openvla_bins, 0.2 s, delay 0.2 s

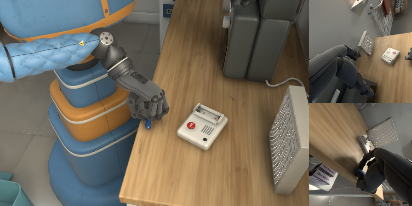R -15 45 736, 1 91 41, 95 12 -30, 0, tips 16 33 106, 25 56 109, 6 44 67, -13 40 59. L 148 -248 646, 2 69 72, -56 -58 58, 96, tips 17 13 122, 29 -106 123, 6 -107 125, -18 -107 121. Camera 562, -3 -70 -72

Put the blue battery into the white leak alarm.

130 117 117 131 112 112 0 128 128 128 128 128 128 128 129 127 128 128 128 128 128 128 128 128 128 255 128 128 128 128 128 128 128 128 128 128 128 128
